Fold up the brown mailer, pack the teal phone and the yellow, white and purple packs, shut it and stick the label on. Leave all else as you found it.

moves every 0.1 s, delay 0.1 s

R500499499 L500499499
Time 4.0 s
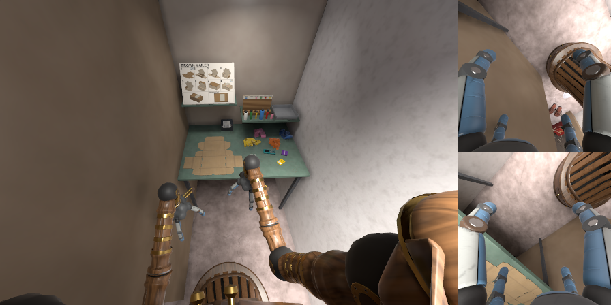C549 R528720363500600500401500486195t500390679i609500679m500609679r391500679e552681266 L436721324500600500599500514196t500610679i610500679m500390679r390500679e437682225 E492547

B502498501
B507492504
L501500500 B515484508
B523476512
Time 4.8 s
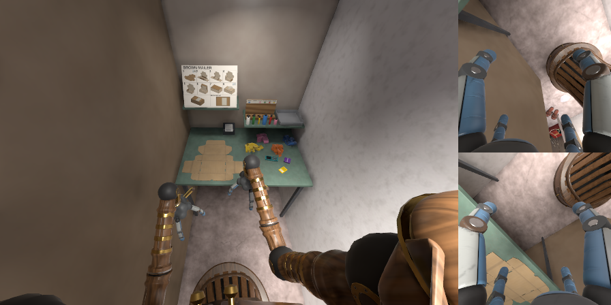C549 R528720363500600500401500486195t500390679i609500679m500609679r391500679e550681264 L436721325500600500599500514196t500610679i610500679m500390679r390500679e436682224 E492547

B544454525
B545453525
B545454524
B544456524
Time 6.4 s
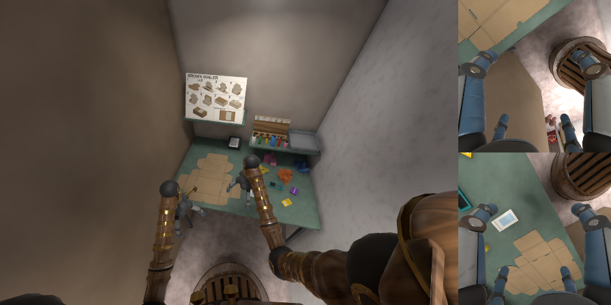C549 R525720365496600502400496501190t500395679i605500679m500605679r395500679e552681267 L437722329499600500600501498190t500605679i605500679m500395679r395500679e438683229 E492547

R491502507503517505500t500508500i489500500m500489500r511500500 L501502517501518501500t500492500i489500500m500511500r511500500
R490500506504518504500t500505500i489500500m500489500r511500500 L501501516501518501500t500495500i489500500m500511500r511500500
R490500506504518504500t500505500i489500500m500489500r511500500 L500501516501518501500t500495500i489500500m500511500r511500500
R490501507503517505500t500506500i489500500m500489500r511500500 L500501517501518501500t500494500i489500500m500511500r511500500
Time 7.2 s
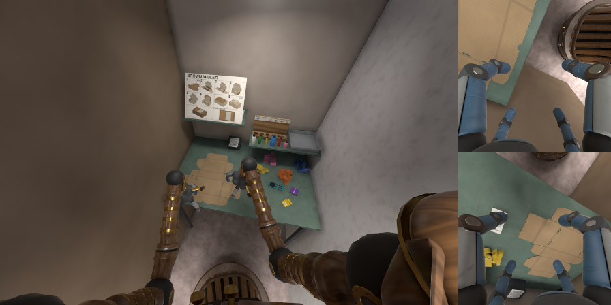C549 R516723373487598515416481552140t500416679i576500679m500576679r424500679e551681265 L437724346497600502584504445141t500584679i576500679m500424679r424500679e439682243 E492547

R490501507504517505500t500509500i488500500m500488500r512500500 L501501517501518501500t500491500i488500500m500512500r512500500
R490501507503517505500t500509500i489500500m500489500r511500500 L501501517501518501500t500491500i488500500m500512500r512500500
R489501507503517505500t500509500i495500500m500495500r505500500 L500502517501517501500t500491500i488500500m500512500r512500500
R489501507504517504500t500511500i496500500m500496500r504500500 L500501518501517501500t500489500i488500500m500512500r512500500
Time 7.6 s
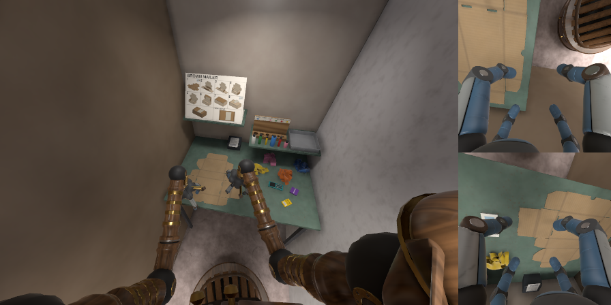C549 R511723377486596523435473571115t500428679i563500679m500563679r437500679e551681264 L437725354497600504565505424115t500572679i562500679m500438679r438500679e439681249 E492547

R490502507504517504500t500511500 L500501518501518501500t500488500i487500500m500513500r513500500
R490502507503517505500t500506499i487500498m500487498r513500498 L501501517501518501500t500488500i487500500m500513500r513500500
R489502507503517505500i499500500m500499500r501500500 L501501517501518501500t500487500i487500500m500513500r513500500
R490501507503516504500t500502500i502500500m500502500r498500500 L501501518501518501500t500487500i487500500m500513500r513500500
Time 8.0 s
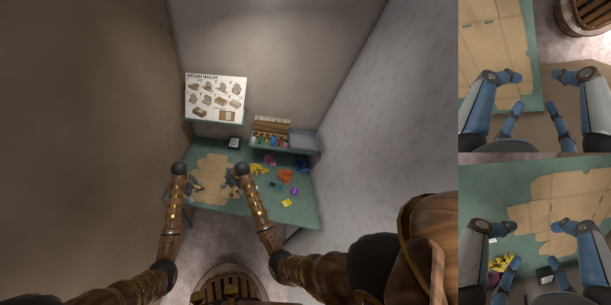C549 R506725381487594531458466584097t500439679i555500678m500555678r445500678e551681263 L437726362497600505541506409084t500557679i546500679m500454679r454500679e440679256 E492547

R494500504502510503500 L501501517501518501500t500487500i494500500m500506500r506500500
Rt500501500 L501501517501518501500t500487500i494500500m500506500r506500500
L501501517501518501500t500490499i498500499m500502499r502500499
L501501517501517501500t500493497i486500495m500514495r514500495
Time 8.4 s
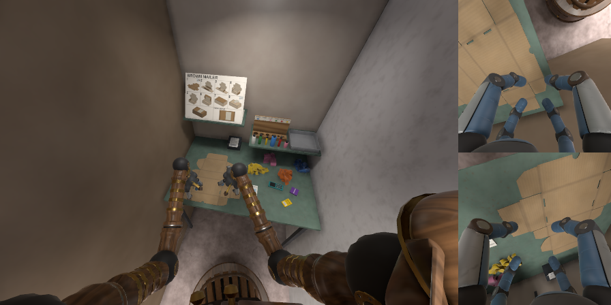C549 R504725383488593535470463588099t500440679i559500679m500559679r441500679e550681263 L438727370497600507514507401057t500540679i537500679m500463679r463500679e440678262 E492547

R501499499 L501501518501517500500t500498500i498500500m500502500r502500500
L501501518501518500500t500496499i495500498m500505498r505500498
L500501517501518501500t500487495i485500493m500515493r515500493
L501501517501518501500t500499500i503500501m500497501r497500501
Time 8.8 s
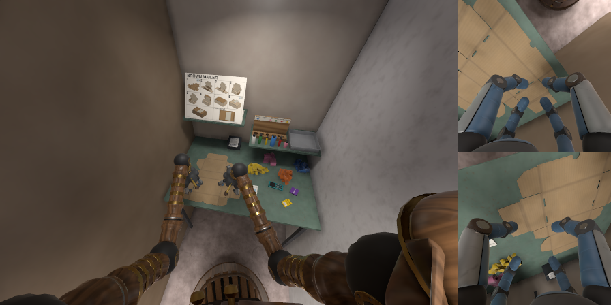C549 R504725383488593535470463588100t500440679i560500679m500560679r440500679e550681263 L438728379498600508486508401044t500534678i529500677m500471677r471500677e439675269 E492547

L501501517501518501500t500498499i496500499m500504499r504500499
L501501517501518501500t500506504i511500505m500489505r489500505
L500501518501518501500
L501500518501518501500t500503502
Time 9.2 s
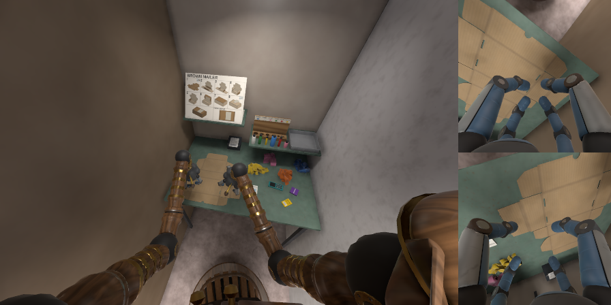C549 R504725383488593535470463588100t500440679i560500679m500560679r440500679e550681263 L438729387499600509459508409042t500532678i529500677m500471677r471500677e438672276 E492547

L501501517501518501500
L500501518501518501500
L500501517501518501500
L501500517501517500500
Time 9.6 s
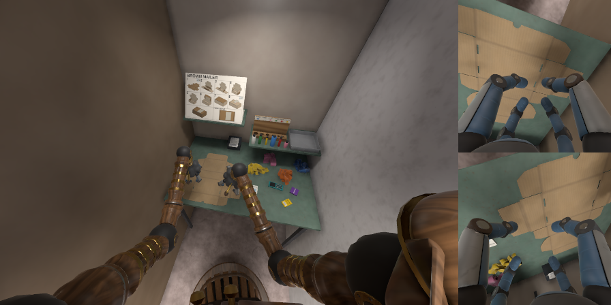C549 R504725383488593535470463588100t500440679i560500679m500560679r440500679e550681263 L439730396500600510435507425048t500534679i533500679m500467679r467500679e437668283 E492547

L501501517501517500500
L501501516501517501500
L500499509501510501500
L500498502501503500500
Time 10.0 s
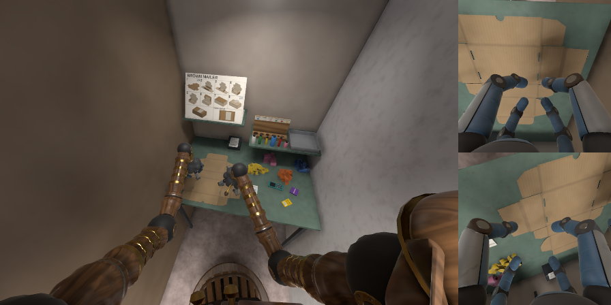C549 R504725383488593535470463588100t500440679i560500679m500560679r440500679e551681263 L439731403502600510418507444048t500534679i533500679m500467679r467500679e435664291 E492547

L501499499
hold
hold
hold
hold
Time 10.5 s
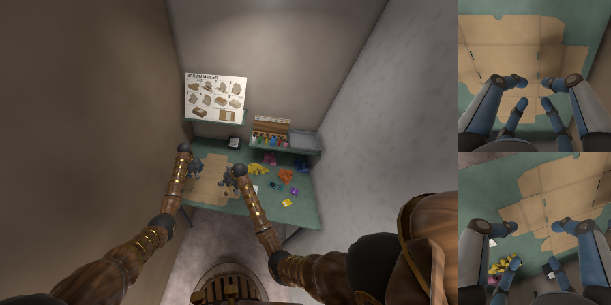C549 R504725383488593535470463588100t500440679i560500679m500560679r440500679e551681263 L439731403502599510417508444048t500534679i533500679m500467679r467500679e435664291 E492547

L500498498
hold
hold
hold
R500499499
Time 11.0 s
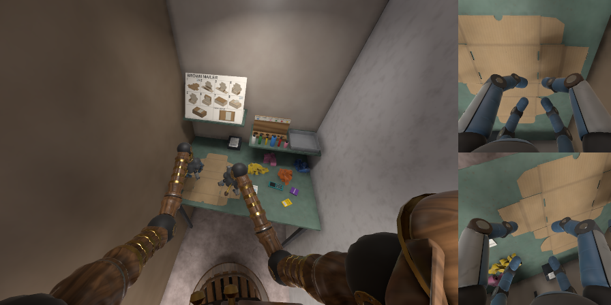C549 R504725383488593535470463588100t500440679i560500679m500560679r440500679e551681263 L439730403502599510417508444048t500534679i533500679m500467679r467500679e435664291 E492547

hold
R500498499e498506503 L501498499e501504504
Re497512505 Le501510504
Re497515506 Le500513504
Re496516507 Le499513505
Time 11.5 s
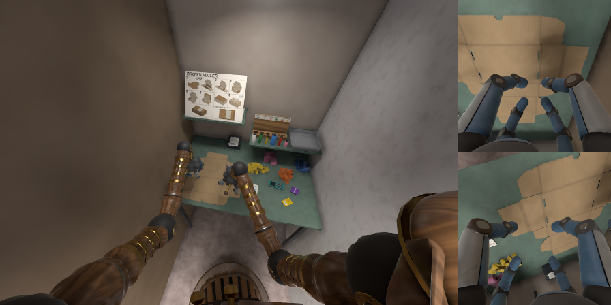C549 R504721383488593535470463588100t500440679i560500679m500560679r440500679e550680263 L439727403502599510417508444048t500534679i533500679m500467679r467500679e435663291 E492547

Re496516507 Le499514505
R500499499e496516507 L500499499e500513506
Re497513507 Le500511506
R500500499e497510506 L500500499e500508505
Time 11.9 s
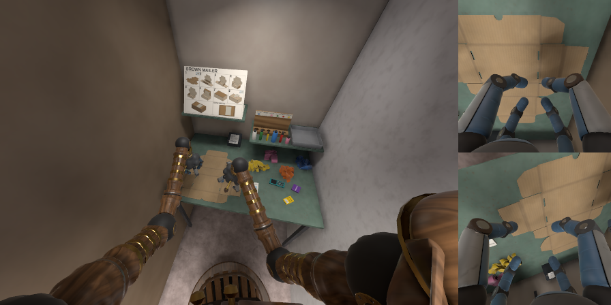C549 R504713383488593535470463588100t500440679i560500679m500560679r440500679e549680265 L439719403502599511417508444048t500534679i533500679m500467679r467500679e435662292 E492547

Re498506504 Le500504504
hold
hold
hold
hold
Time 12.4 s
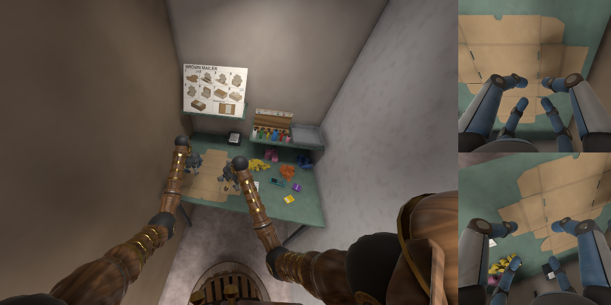C549 R504711383488593535470463588100t500440679i560500679m500560679r440500679e549680266 L439717403502599510417508444048t500534679i533500679m500467679r467500679e435663292 E492547

hold
Rt500507502i498500502m500498502r502500502
Rt500528504i493502505m500493505r507501505
Rt500554499i481504509m499481509r519502509
Rt500570484i475505508m499475508r525503508
Rt500558478i481503504m499481504r519503504
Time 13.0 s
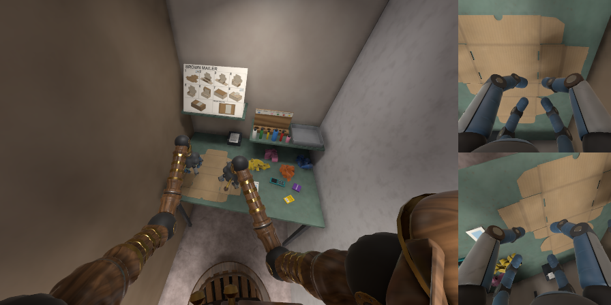C549 R504711383488593535470463588065t500470683i554502685m500554685r446501685e549680266 L439717403502599510417508444048t500534679i533500679m500467679r467500679e435663292 E492547

Rt500532483m500489501
Rt500512491i495500500m500495500r505500500
Rt500501499i496500498m500495498r504500498
Rt500489509i486498486m500491488r514498486
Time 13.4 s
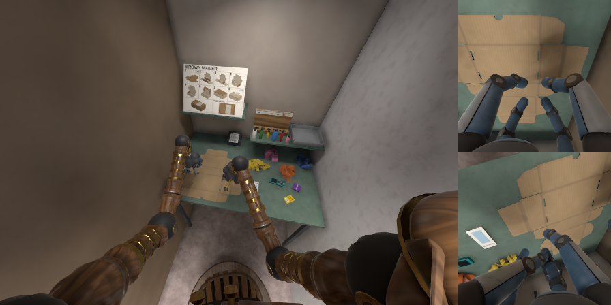C549 R504711383488593535470463588000t500526662i535505689m499536690r465504689e549680266 L439717403502599510417508444048t500534679i533500679m500467679r467500679e435663292 E492547

Rt500485511i494496466m501489466r506497466
Rt500482512i504496451m501503450r496497451
Rt500485509i512497463m501505455r488498463
Rt500486509
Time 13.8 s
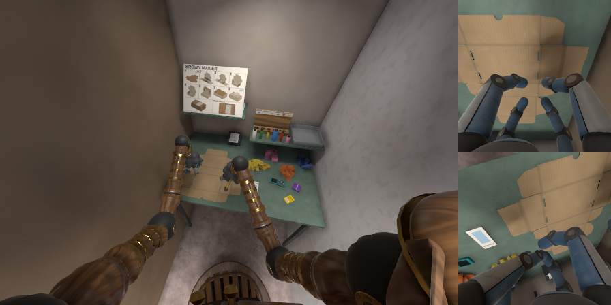C549 R504711383488593535470463588000t500520667i523501654m499535666r477501654e549680266 L439717403502599510417508444048t500534679i533500679m500467679r467500679e435663292 E492547

Rt500491504i507500497m500505492r493500497
Rt500494503i503500496m500502497r497500496
Ri502500496r498500496
R489503491501500500500 L507511500498500500500
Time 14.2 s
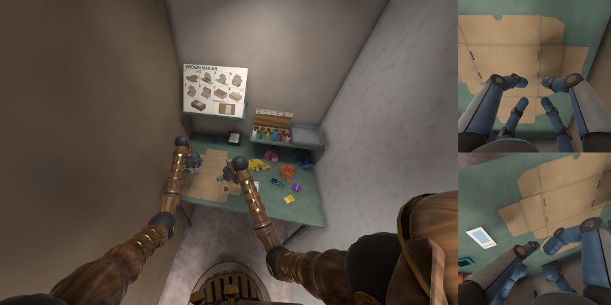C549 R504711383488593535470463588013t500501678i534500636m500534633r466500636e549680266 L439717403502599510417508444048t500534679i533500679m500467679r467500679e435663292 E492547

R473509479503500500500 L515527502495500501500
R465513473504500501500 L518535503493500502500
R463512472504500501500 L517535503494500501500
R463512472504500501500 L512531501497500501500
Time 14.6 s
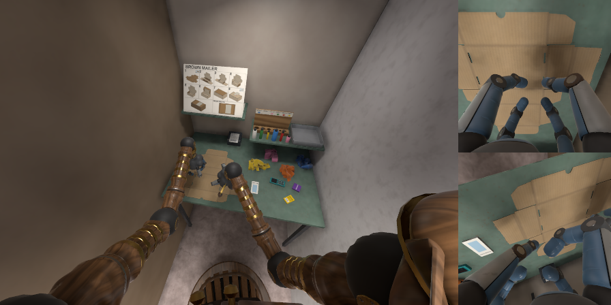C549 R494715376487591538470460586014t500500679i534500633m500534632r466500633e550681260 L444727404501600503417502444048t500534679i533500679m500467679r467500679e437659297 E492547

R463512472504500502500 L505526499
R463513471504500502500 L501518499
R463512472504499501500 L500512498
R465516473502499501500 L500509498
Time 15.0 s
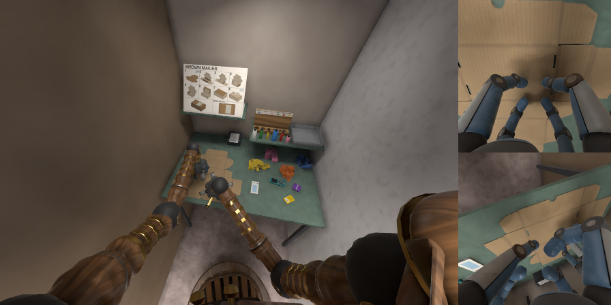C549 R477720364486589544471454584014t500500679i534500633m500534632r466500633e551682254 L447739404500600500417500444048t500534679i533500679m500467679r467500679e439657301 E492547

R468521475501500501500 L500509499500500500500
R477529481498500500500 L500506499
R489538489495499499500 L500506499
R497530496495500499500
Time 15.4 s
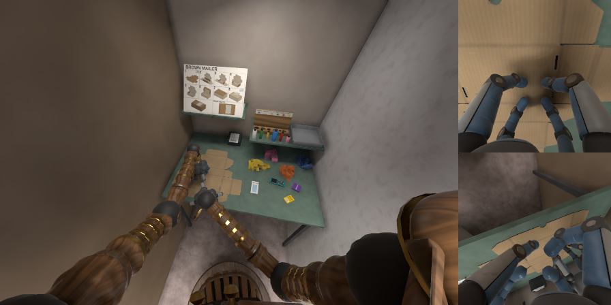C549 R464730354486588544471453584014t500500679i534500633m500534632r466500633e550682254 L447742405500600500417500444047t500534679i534500679m500467679r467500679e439656303 E492547

R500512499
hold
Lm499498501r498499501
hold
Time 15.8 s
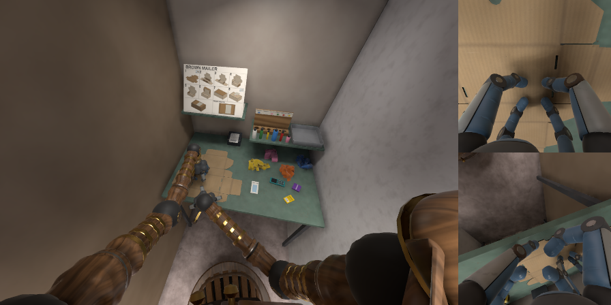C549 R463738353487590541471457586014t500500679i534500633m500534632r466500633e549682255 L447742405500600500417500444047t500534679i534501679m501467678r467501678e439656303 E492547

Li500499501
R501501501 L500507498
R501505504499499500500 L500508498i500498501
R502509507 L500510498m498497501r498498501
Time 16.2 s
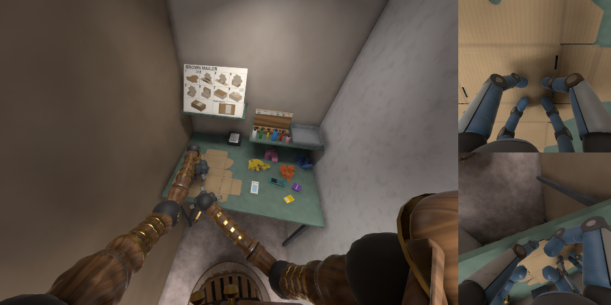C549 R463739354487591540470458586014t500500679i534500633m500534632r466500633e549682255 L447742405500600500417500444047t500534679i534501679m501467678r467501678e439656303 E492547

R502511508499500499500
R502510508 Lt500500501r497498501
R502506508
R502502508 Lt500500501m498497502
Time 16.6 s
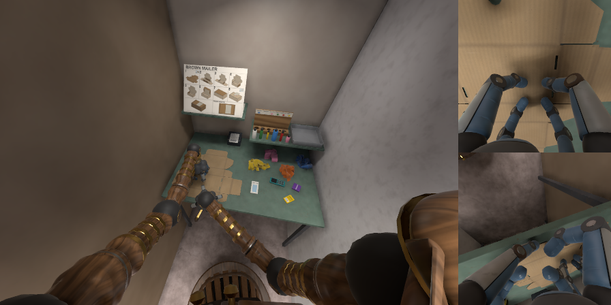C549 R464743357487591539470459586013t500502678i534500633m500534632r466500633e548682258 L447742406500600500417500444047t500533679i534500679m500467678r467500678e439655303 E492547

R502501508
R502501507502500501500t500497502
R502503505508500503500 L500510498
R502504502515500505500
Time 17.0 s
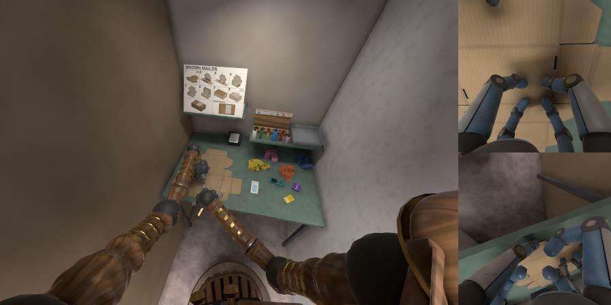C549 R464743360486590541470456585014t500500679i534500633m500534632r466500633e547682259 L447742406500600500417500444047t500533679i533499679m499467679r466499679e439655304 E492547

R503504500518500506500t500498501 Li502500501m500497502
R502503500518500506500 Lt500502501
R502502501518500506500 Lm501497502r499500501
R502500501519500506500t500498501 Li503501501
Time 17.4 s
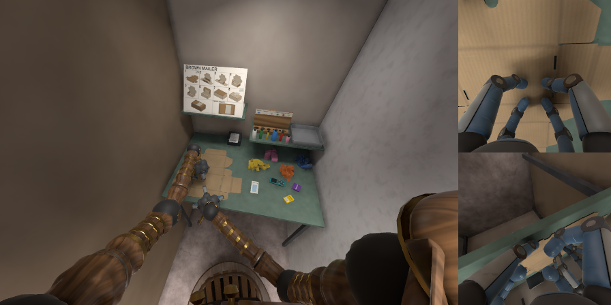C549 R464743360479576562475435571015t500500679i534500633m500534632r466500633e555683249 L447742407500600500417500444046t500532679i532499678m498467679r465500679e439655304 E492547

R502498500519500506500 Lt500503501m502496502
R500495500516500506500 Li504502502m503496502
R500491501510500504500t500502499 Lr500500501
R500487502t500505497 Lt500504501
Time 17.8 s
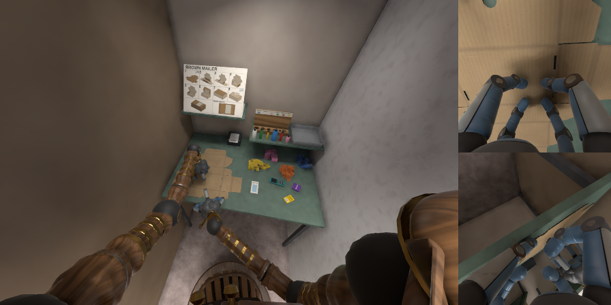C549 R465741360474558577481418554020t500495681i534500633m500534632r466500633e562682241 L447742407500600501417500444046t500533679i532499678m498467679r465500679e439655304 E492547

R500484506500499500500t500506497 Li505502502m504496502
R500482509497499499500 Lr500499501
R502482511495500498500 Li505502502m504495502r500499501
R503484514494501498500 L500511494i505503502r500499501
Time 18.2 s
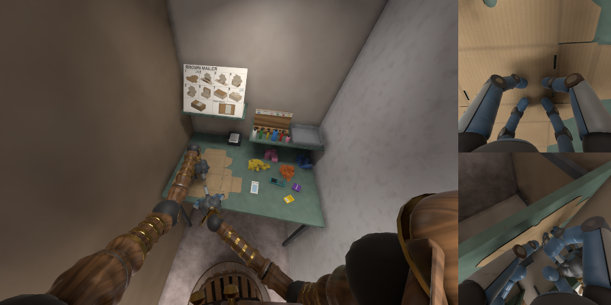C549 R465734363473559576480419555014t500500679i534500633m500534632r466500633e562682240 L447742407500600501417500444047t500534679i533499678m499467679r466500679e439655303 E492547

R502489516494500498500 L500513494m504495502
R502493518495500498500t500499500 L500515494
R504499521496500499500 Lt500503502
R504502523498500499500
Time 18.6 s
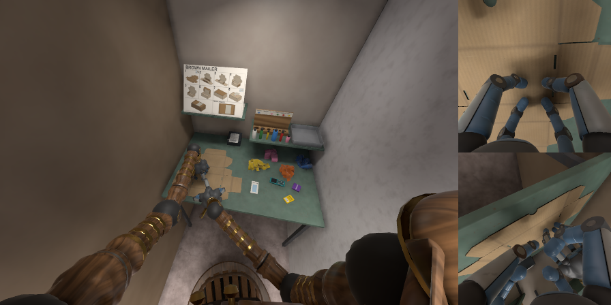C549 R466730371475565571478424562014t500500678i534500633m500534632r466500633e558683246 L447742407500600501418500443048t500534678i533499678m500467679r466500679e439655304 E492547

R505501522 Li506503503
R504499521 Lm504494502
R504502519 Li506504503
R503502516
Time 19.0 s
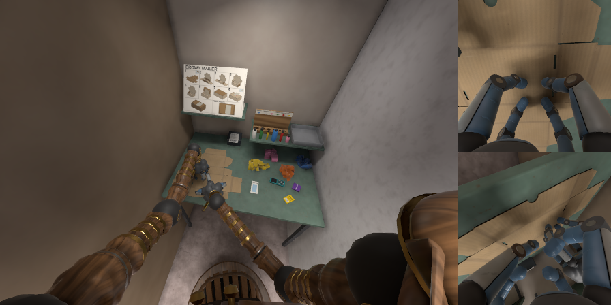C549 R468731380476567571478425563015t500500678i534500633m500534632r466500633e554682251 L447742407499600501418500443048t500534679i533499678m500467679r466500679e439655304 E492547

R502502508
R500499498
R497496486 Lr500499500
R495492478
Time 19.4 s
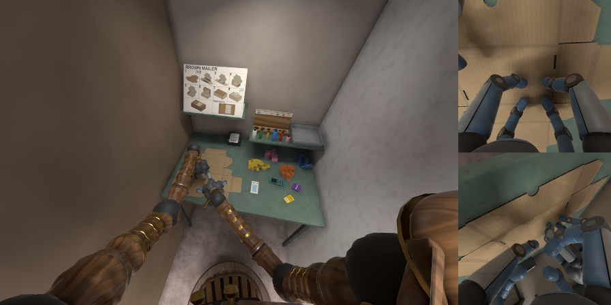C549 R469732382476567571478425563015t500500678i534500633m500534632r466500633e553682253 L447742407499600501418500443048t500534679i533499678m501466679r466500679e439655304 E492547

R495485477
R499478481 Li507505503
R508477486499499500500 Lm502494502
R520478491499498500500
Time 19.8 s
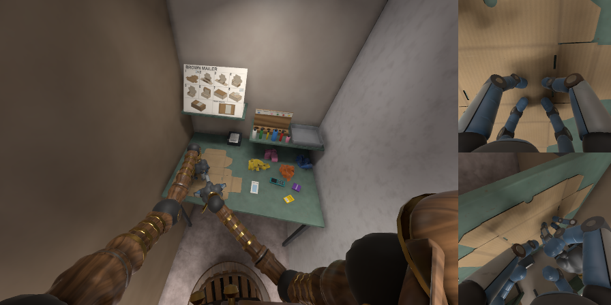C549 R468724373476567570478425563015t500500678i534500633m500534632r466500633e556683248 L447742407499600500418500443048t500534679i533499678m501466679r466500679e439655304 E492547

R534482499500497500500
R544486504500496500500
R548488506500495500500
R542490506501496500500e516498488 Li508506504m502494503
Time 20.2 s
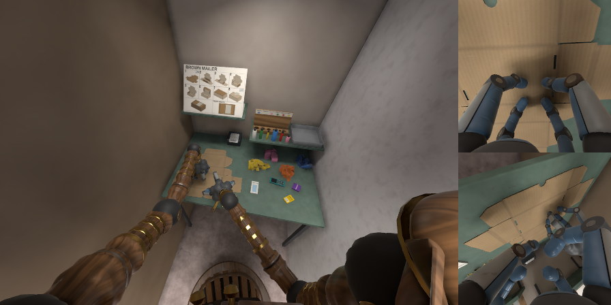C549 R484717372472567569474426562015t500500678i534500633m500534632r466500633e562682241 L447742407499600500418500443048t500534679i533499678m501466678r466500679e439655304 E492547

R523494503501498500500
R506498501
hold
hold
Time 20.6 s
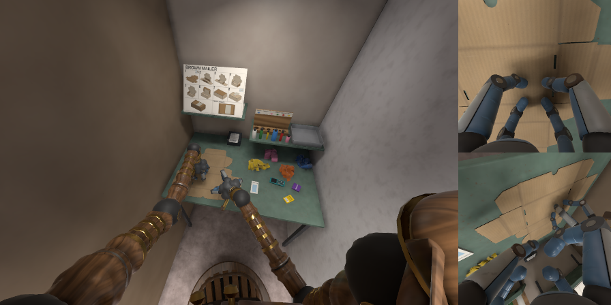C549 R492714374470566568472425560015t500500678i534500633m500534632r466500633e567682237 L447742407500600500418500443048t500534679i533500679m500467679r466500679e439655304 E492547

Li509506503m501494503
R499500499
R486506492495501498500 L500513495
R468514482489501496500 L500511498
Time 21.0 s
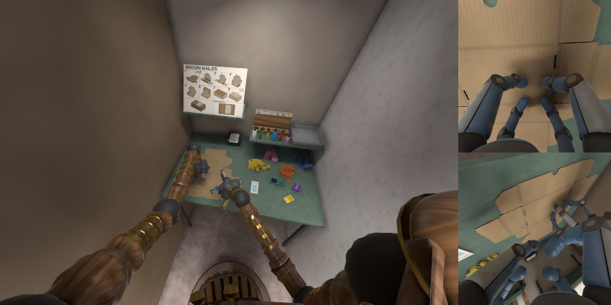C549 R492715373470567568472426561015t500500678i534500633m500534632r466500633e567682237 L447742407500600500418500443048t500534679i533500679m500467679r466500679e439655304 E492547

R458518477486502494500 L500510499m501493503
R457520476485502493500 Li509504503
R459521477485502493500 Lt500501501
R463524479486501494500 Li508503503m500492503
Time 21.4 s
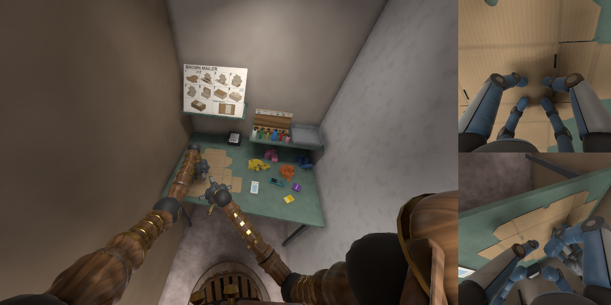C549 R475724363478582553469443576015t500500678i534500633m500534632r466500633e559683246 L447742407500600499418499443048t500535679i535502679m501467679r467499679e439654305 E492547

R474530486488501496500 Li508502503
R488536495491500497500 Li507502503m499491503r499500501
R498533502494500498500 Lt500501501i507501503
R501524506496500499500 Lt500500501
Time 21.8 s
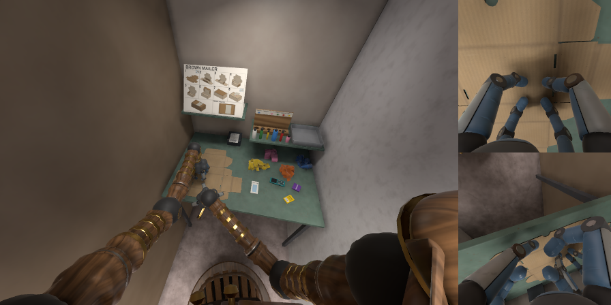C549 R466738358485590540466457584015t500500678i534500633m500534632r466500633e550682255 L447742407500600499418499443048t500535679i535502679m501467679r467499679e439654305 E492547

R502513509 Lm498491503
R502505509 Li506500503
R502501508t500500501
R501501508t500500501 Lr498501500
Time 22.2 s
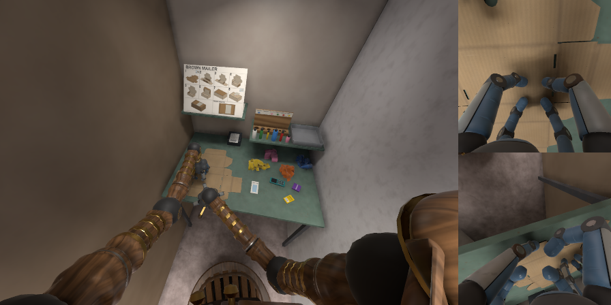C549 R466743361485591538466459585013t500501678i534500633m500534632r466500633e548682258 L447742407499600500417499444049t500534680i535501679m501466679r467499679e439654305 E492547

R501501507t500499501 Lt500501500m498492503
Rt500499500 Lt500501500i506500502
R501503505t500498501 Lm498493502r500501500
Rt500500499
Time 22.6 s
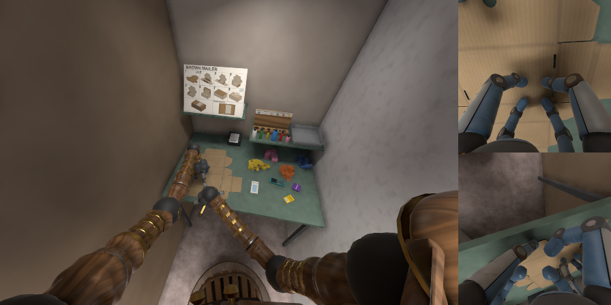C549 R466743362485592537466460585015t500499679i534500633m500534632r466500633e547681260 L447742408500600500417500444049t500534679i534501679m500466679r466500679e439654306 E492547

hold
hold
R502504503506500502500t500501500 L500511497i506499503m498494503r501500500
R503504503513500505500 L500513497
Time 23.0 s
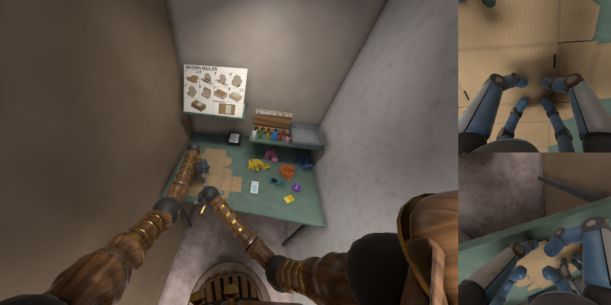C549 R466743363484591538466459585016t500498679i534500633m500534632r466500633e547681260 L447742408500600500417500444050t500534679i534501679m500465679r466500679e439654306 E492547

R503504501517500506500t500502500 Li505499503r501500500
R502503501518500507500t500500501 L501513495
R502502502518500507500 Lm499495502
R502501503518500507500t500501499 Lm500496502
